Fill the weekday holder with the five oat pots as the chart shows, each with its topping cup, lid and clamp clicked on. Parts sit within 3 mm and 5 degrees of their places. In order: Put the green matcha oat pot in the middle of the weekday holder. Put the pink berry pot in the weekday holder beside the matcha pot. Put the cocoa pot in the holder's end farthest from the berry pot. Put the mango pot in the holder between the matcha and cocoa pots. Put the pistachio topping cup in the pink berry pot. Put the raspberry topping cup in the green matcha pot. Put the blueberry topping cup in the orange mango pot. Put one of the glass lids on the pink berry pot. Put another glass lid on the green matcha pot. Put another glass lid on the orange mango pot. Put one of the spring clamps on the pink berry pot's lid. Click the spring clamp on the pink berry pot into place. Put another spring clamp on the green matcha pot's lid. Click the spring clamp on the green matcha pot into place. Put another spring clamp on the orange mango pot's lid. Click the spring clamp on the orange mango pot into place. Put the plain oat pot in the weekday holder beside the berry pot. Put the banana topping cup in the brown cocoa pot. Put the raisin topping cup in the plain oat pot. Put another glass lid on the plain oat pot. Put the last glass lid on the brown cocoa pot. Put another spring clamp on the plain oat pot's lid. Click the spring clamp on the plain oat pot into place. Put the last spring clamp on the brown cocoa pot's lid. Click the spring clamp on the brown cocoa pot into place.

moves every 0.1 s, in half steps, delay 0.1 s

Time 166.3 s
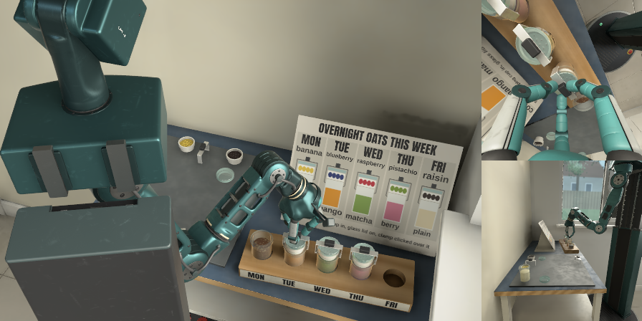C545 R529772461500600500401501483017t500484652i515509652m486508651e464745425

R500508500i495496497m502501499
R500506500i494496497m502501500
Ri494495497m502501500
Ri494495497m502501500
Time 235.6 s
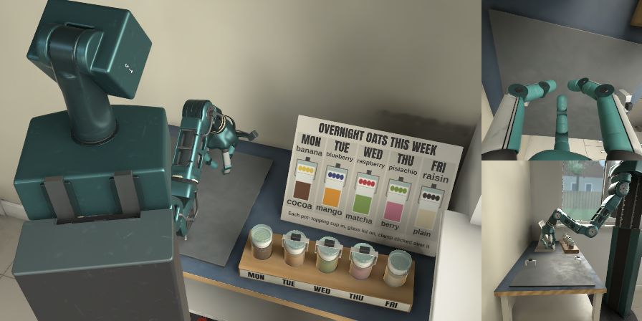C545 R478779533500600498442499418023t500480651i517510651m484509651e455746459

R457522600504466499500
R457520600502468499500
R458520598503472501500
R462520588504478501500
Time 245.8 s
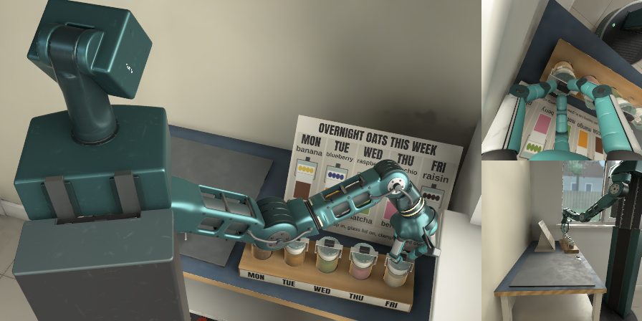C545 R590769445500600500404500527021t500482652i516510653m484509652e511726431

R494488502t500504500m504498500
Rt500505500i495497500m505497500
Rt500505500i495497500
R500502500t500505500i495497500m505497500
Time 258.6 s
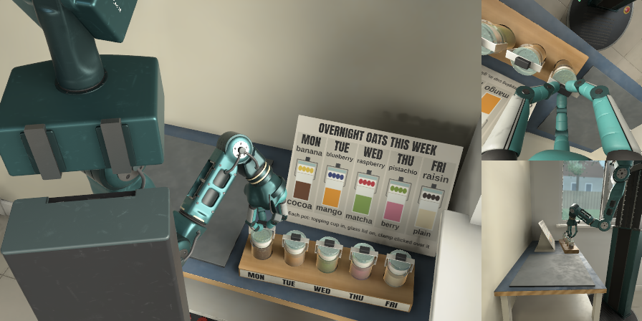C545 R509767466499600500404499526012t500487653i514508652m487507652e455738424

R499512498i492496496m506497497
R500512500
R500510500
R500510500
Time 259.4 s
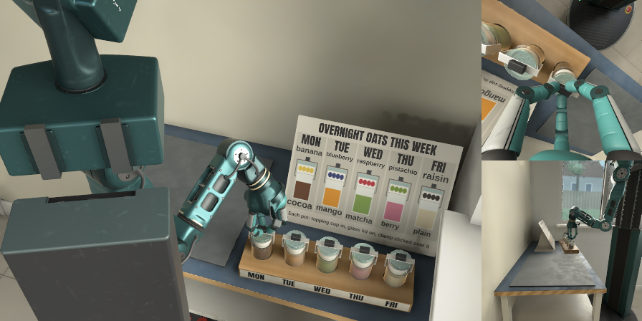C545 R509772465499600500404499526012t500487652i514508652m487508652e454738422

hold
Rt500503498i494498497m505498498
Ri494498497m505498498
Ri494498497m505498498
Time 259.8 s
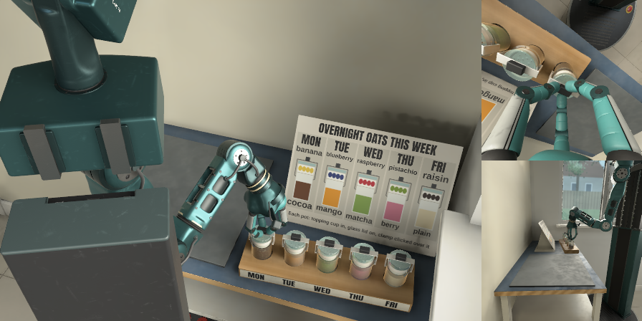C545 R509773465499600500404500526012t500487652i514508652m487508652e453738422

Rt500502499i496498498m504499499
Rt500501500i498499500m501500500
Rt500499500i501500500m499500500
Rm499501500
Rt500498500i502501500m498501500
Rt500497500i502501500
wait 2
Ri499499500
R500498500t500498501
R500494500
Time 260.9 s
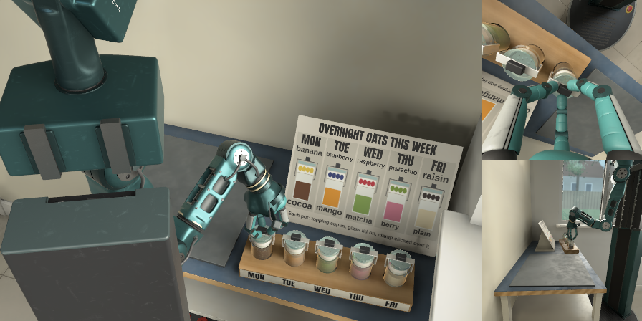C545 R509773465499600500404499526018t500484652i516509652m484509653e453738422

R500482500t500499501
R500472500t500503500i498499500m503498500
R497476503t500505500i496498500m505497500
R490488503t500506500i496498500
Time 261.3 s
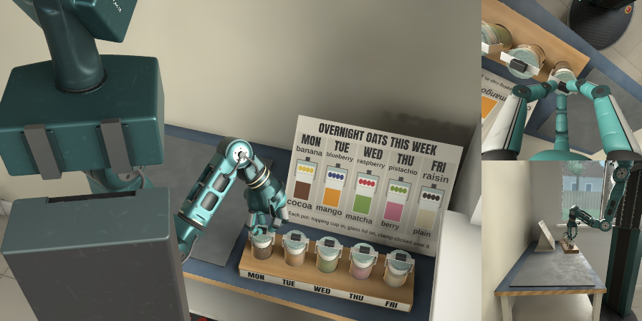C545 R509768465499600500404499526016t500484653i515509653m486508653e454738423

R492496502t500505500i495497500m505497500
Rt500506500i495497500m505497500
R500502500t500506500i495497500m505497500
R500504500t500505500i495497500m506497500
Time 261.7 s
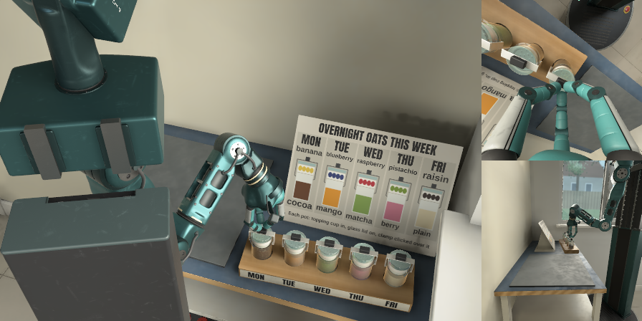C545 R507768466499600500404500526003t500492653i509505653m491505653e454738424

R500506500t500502499m503498499
R500506500t500506497i494496497m507496496
R500508500m507496496
R500510500t500507497m507496496
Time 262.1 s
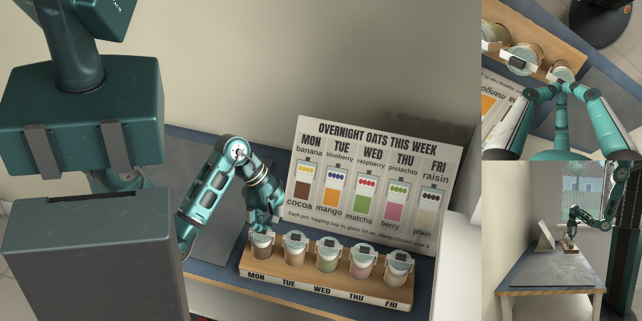C545 R507769466499600500404499526000t500493653i507504653m493504654e454738423

R498510501
R497512499t500509496i490494494m511494494
R499516498t500517490i481489486m520488486
R499518498t500524485i473484478m529483477
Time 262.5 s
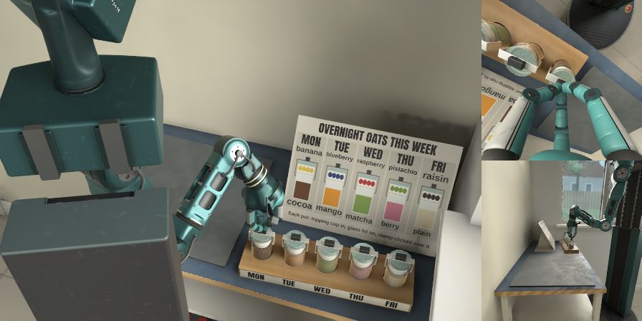C545 R507769466500600500404500526000t500493653i507504653m493504653e454738423

R497520499
R497520499m528484478
hold
hold
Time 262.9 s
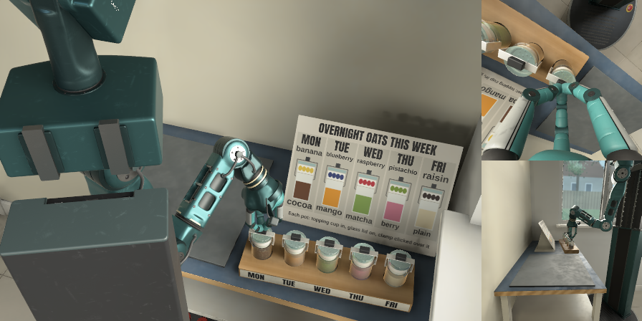C545 R508770466500600501404500526000t500494653i506503652m494503652e453738423

R497510499
R497502499
R500492500
R499482498
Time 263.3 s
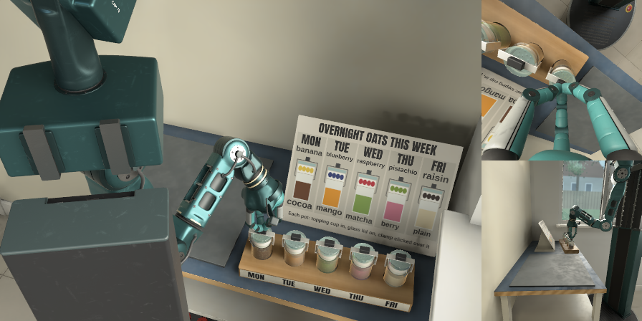C545 R507770466499600500404500526000t500494653i506503652m494503653e454738423

R496476489
R491474478
R486464456
R479452435t500522486m527484478
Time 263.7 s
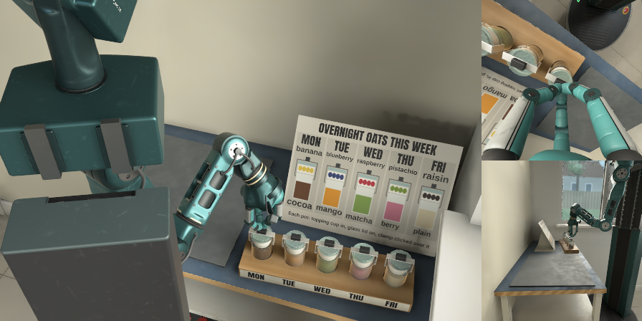C545 R506764462500600500404500526000t500494653i506503652m494503653e453739421

R476448426t500512491i484491487m517490486
R476450428t500491498i504503497m496502497
R480464446t500483499i519511500m481511500
R486478465t500476501i521512501m479512501
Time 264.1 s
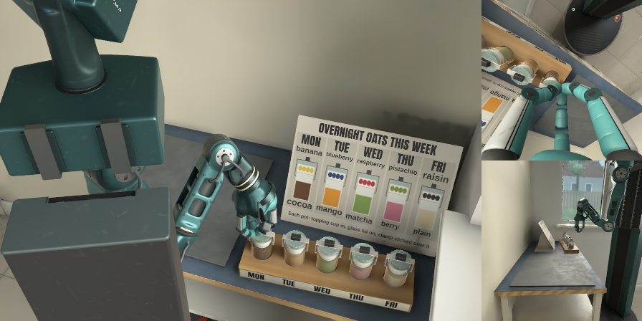C545 R501753447500600501404500526001t500490651i508504650m493504651e449739416

R495490485t500483502i516509503
Ri507504501
hold
hold
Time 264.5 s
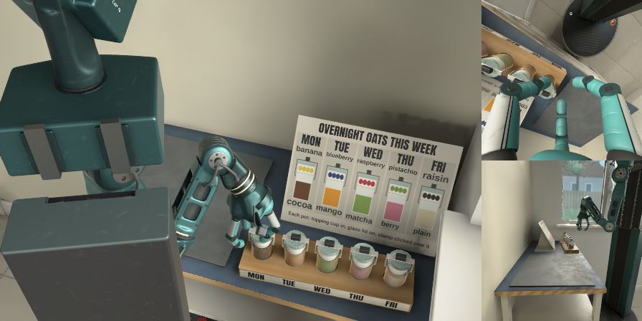C545 R500752444499600500404499526044t500470653i526515653m473515652e449739416

hold
hold
R500500500
hold
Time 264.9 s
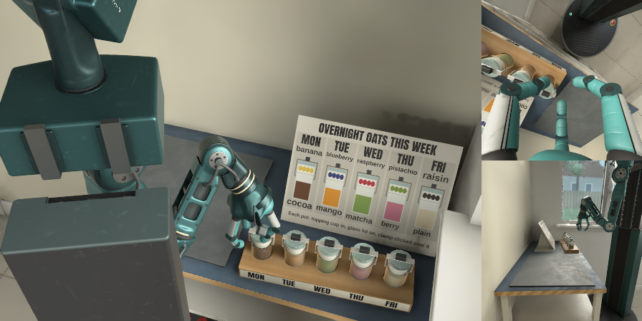C545 R500752444499600500404499526045t500469653i526515652m473516653e449739416

hold
hold
hold
hold
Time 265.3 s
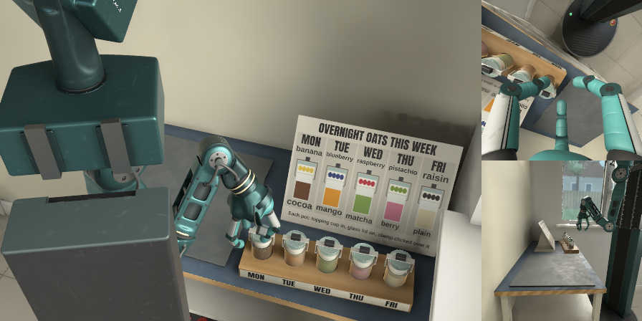C545 R500752444499600500404499526045t500469653i526515652m473516653e449739416

hold
hold
hold
hold
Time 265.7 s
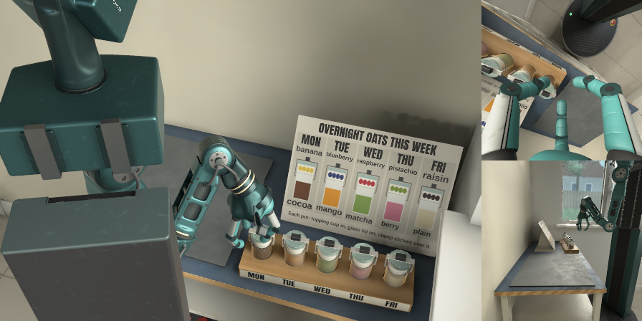C545 R500752444499600500404499526045t500469653i526515652m473516653e449739416

done
